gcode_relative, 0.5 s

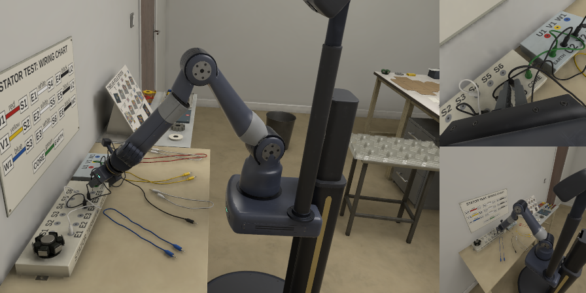R 634 44 84, 63 -32 -71, -46 -89 0, 10. Base. Camera 274 1225 794, -4 -91 -42, -100 2 7

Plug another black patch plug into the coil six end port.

G91 G1 X-0.4 Y-0.3 Z-12.7 A0.0 B0.0 C0.0 S0.4
